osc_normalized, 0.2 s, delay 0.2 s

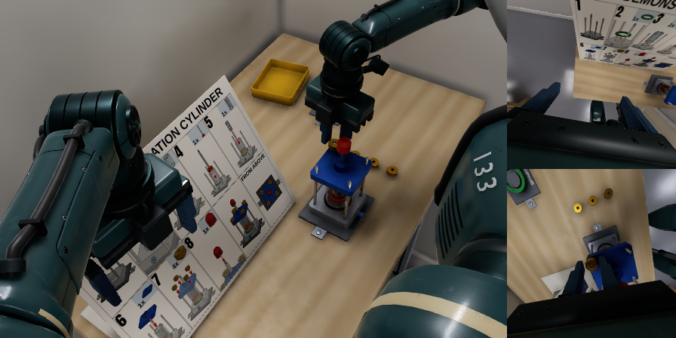R 398 -157 149, 1 0 -100, -100 5 -1, 28. L 384 262 316, 0 0 -100, 0 -100 0, 110. Base. Camera 88 381 794, 46 -47 -76, -76 -64 -6

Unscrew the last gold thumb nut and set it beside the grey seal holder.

[0.000, 0.000, 0.000, 0.000, 0.000, 0.690, 1.00, 0.000, 0.000, 0.000, 0.000, 0.000, 0.000, -1.00, 0.000, 0.000, 0.000]
